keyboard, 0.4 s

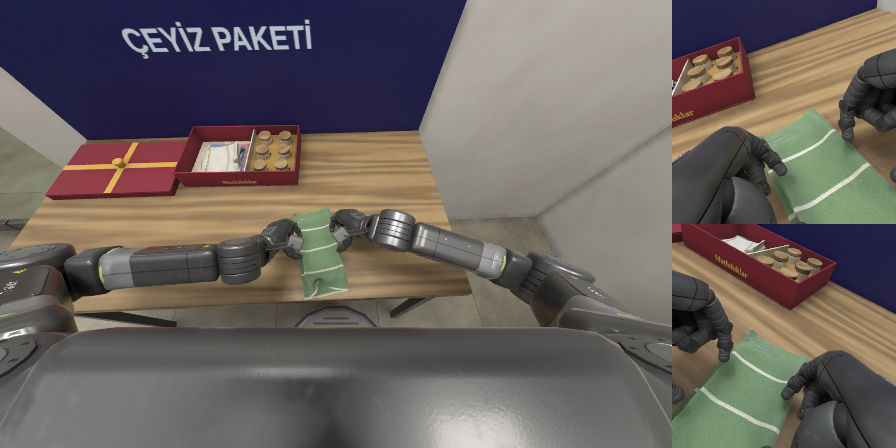R 0 563 271, -34 93 -13, -31 2 95, 32, tips 15 14 124, 15 79 125, 6 43 74, -10 41 66, -21 39 60. L -101 564 253, 36 93 2, 10 -1 -99, 32, tips 15 -14 124, 15 -80 126, 6 -44 74, -10 -41 66, -21 -39 59. Base. Head 0 60. Camera 617, 0 87 49, 100 0 0

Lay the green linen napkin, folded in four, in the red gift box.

R> a5 f19 s2 L> d8 f19
